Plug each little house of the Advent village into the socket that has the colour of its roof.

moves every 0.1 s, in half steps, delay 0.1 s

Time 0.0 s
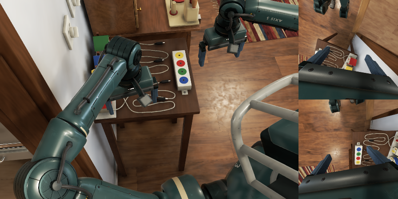C557 R546684405500600499404500473110e618639385 L480672358500600501404500473110e449618289

hold
B501499503
B503496512
B506492524
B509488536
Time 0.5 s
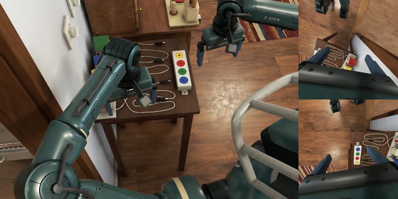C557 R544684405500600499405500470110e617639386 L479672357500600501404501471110e450618288

B512484546
B514482555
B517479563
B519477569
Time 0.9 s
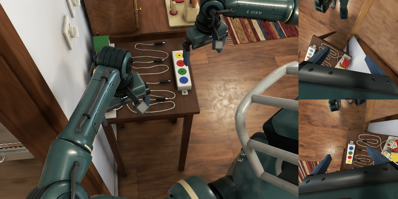C557 R531684408500600499410500456110e607639399 L475672351500600501410501457110e455618279

B520476573
B520476575
B520476575
B520476574
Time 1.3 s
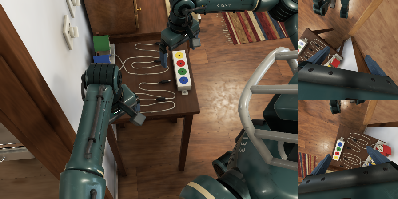C557 R512684409500600499422500437110e588639417 L470672341500600501422501437110e467618266

B519477571
B517479565
B515481558
B513484550
